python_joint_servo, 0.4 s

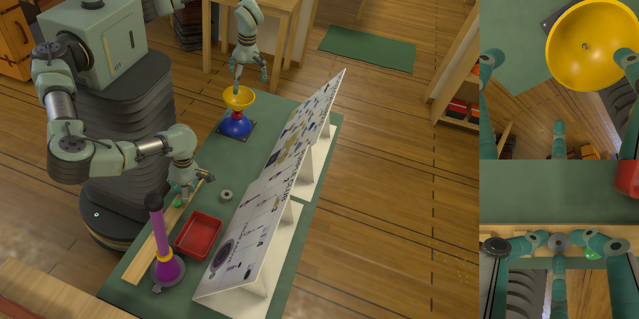R joints 89 48 -107 112 -124 88 -21, 449 -240 23, 0 0 -100, -49 -87 0, 30, tips 0 -23 146, 20 12 147, -20 11 147. L joints 107 42 -100 110 -111 105 -56, 462 193 193, 0 0 -100, 0 -100 0, 133, tips 0 75 147, 64 -37 147, -65 -37 146. Torso joints 294. Base. Camera 810 -808 915, -21 64 -74, 92 38 7
right.servo_j([1.549, 0.834, -1.870, 1.952, -2.159, 1.528, -0.360])
right.gripper.move(0.030)
right.move_thumb(0.000, -0.023, 0.146)
right.move_index(0.020, 0.012, 0.147)
right.move_middle(-0.020, 0.011, 0.147)
left.servo_j([1.869, 0.731, -1.746, 1.923, -1.938, 1.834, -0.979])
left.gripper.move(0.133)
left.move_thumb(0.000, 0.075, 0.147)
left.move_index(0.064, -0.037, 0.147)
left.move_middle(-0.065, -0.037, 0.146)
torso.move(0.294)
base.move(0.000, 0.000, 0.000)

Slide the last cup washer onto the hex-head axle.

right.servo_j([1.546, 0.833, -1.870, 1.949, -2.159, 1.525, -0.360])
right.gripper.move(0.012)
right.move_thumb(0.000, -0.014, 0.147)
right.move_index(0.012, 0.007, 0.147)
right.move_middle(-0.012, 0.006, 0.147)
left.servo_j([1.931, 0.971, -1.836, 1.912, -1.964, 1.859, -1.249])
left.move_index(0.064, -0.038, 0.146)
left.move_middle(-0.065, -0.037, 0.147)
